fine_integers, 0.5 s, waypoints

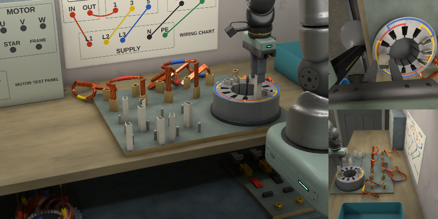R 28 -327 955, -2 0 -100, 1 -100 0, 28. Base. Camera 739 982 1532, -28 -86 -42, -95 32 -2
2813,-32665,95461,-31390,-202,312,2809,0,0,0

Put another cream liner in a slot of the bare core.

2802,-32708,97470,-31391,-211,175,2809,0,0,0
